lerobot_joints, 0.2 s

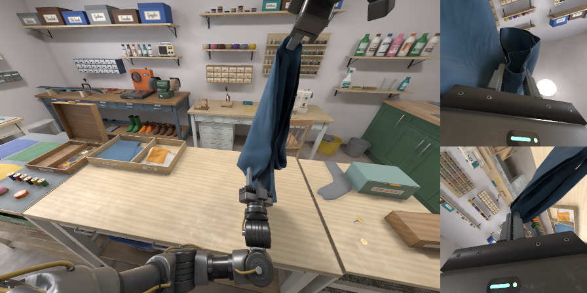R joints 150 9 -103 79 -71 11 85, 600 -52 1577, 80 14 -59, -60 23 -76, 3. L joints 29 -9 -75 90 84 -8 -39, 569 -15 1161, 94 13 33, -27 87 42, 37. Torso joints 857. Base. Camera 136 20 1570, 80 19 -57, 23 -97 0
{"right_j1.pos": 150.0, "right_j2.pos": 9.0, "right_j3.pos": -103.4, "right_j4.pos": 79.3, "right_j5.pos": -71.0, "right_j6.pos": 11.0, "right_j7.pos": 85.1, "right_grip.pos": 3, "left_j1.pos": 29.1, "left_j2.pos": -8.9, "left_j3.pos": -75.0, "left_j4.pos": 90.3, "left_j5.pos": 84.0, "left_j6.pos": -8.4, "left_j7.pos": -39.2, "left_grip.pos": 33, "t1.pos": 856.7, "forward.pos": 0.0, "left.pos": 0.0, "turn_left.pos": 0.0}

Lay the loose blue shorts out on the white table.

{"right_j1.pos": 150.0, "right_j2.pos": 9.1, "right_j3.pos": -103.4, "right_j4.pos": 79.4, "right_j5.pos": -71.0, "right_j6.pos": 10.9, "right_j7.pos": 85.3, "right_grip.pos": 0, "left_j1.pos": 29.1, "left_j2.pos": -8.9, "left_j3.pos": -75.0, "left_j4.pos": 90.3, "left_j5.pos": 84.0, "left_j6.pos": -8.3, "left_j7.pos": -39.2, "left_grip.pos": 29, "t1.pos": 856.8, "forward.pos": 0.0, "left.pos": 0.0, "turn_left.pos": 0.0}
